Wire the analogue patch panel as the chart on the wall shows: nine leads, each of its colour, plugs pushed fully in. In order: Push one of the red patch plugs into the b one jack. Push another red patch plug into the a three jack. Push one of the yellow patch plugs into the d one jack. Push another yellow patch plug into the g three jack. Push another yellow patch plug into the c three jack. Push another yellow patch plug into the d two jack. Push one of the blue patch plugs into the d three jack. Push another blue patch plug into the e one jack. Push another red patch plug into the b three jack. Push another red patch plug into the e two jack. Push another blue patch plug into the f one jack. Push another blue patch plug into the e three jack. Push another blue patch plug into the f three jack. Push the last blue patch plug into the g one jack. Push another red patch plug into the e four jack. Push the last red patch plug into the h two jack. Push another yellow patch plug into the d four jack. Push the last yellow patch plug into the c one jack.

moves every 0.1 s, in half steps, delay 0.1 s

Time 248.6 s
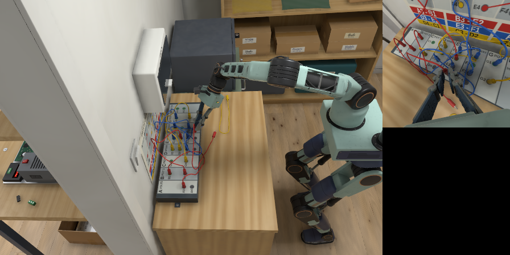C549 R481785494454582466442501581013e558684456

R498520499
R494508498
R492502497
R496500499
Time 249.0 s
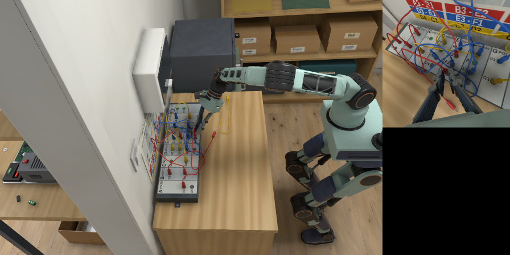C549 R480789494454582466442500581013e557686456

hold
hold
R499502502501502498500
R499504502
